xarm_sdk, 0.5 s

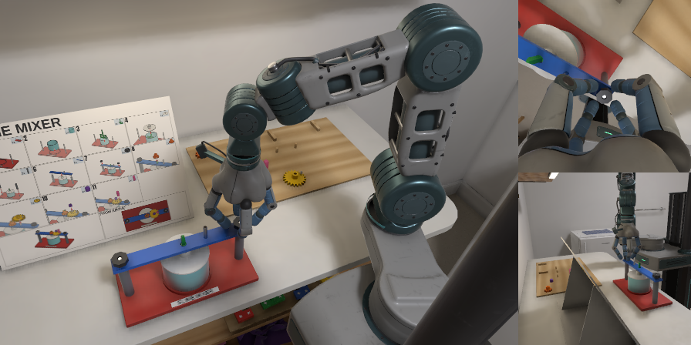R 342 212 137, 0 0 -100, -23 -97 0, 37, tips 0 -28 157, 28 0 157, 0 28 158, -29 0 158. Base. Camera -136 425 736, 66 -34 -66, -41 -91 6
arm.set_servo_cartesian([342.3, 211.7, 137.1, -179.9, 0.0, -13.3])
arm.set_gripper_position(198)
arm.move_thumb(0.0, -28.3, 157.3)
arm.move_index(28.3, 0.0, 157.4)
arm.move_middle(0.0, 28.1, 157.6)
arm.move_ring(-28.5, 0.0, 157.6)
base.move(0.0, 0.0, 0.0)

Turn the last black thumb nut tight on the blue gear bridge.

arm.set_servo_cartesian([342.4, 211.8, 138.4, -179.9, 0.0, 34.4])
arm.move_thumb(0.0, -28.1, 157.2)
arm.move_index(28.5, 0.0, 157.4)
arm.move_middle(0.0, 27.9, 157.7)
arm.move_ring(-28.7, 0.0, 157.6)
